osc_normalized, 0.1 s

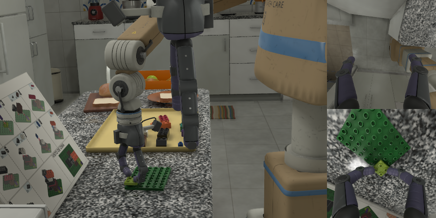R 416 -87 19, 1 0 -100, -48 88 0, 25, tips 0 -23 131, 0 19 131. L 334 426 323, 0 0 -100, 0 -100 0, 126, tips 0 75 146, 0 -74 147. Base. Camera 383 944 473, -5 -96 -26, -100 6 -4

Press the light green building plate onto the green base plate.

[-0.001, -0.001, -0.014, 0.000, 0.000, 0.000, 0.83, 0.000, 0.000, 0.000, 0.000, 0.000, 0.000, 0.000, 0.000, 0.000, 0.000, 0.000, 0.000, -1.00, 0.000, 0.000, 0.000, 0.000, 0.000, 0.000, 0.000, 0.000, 0.000]
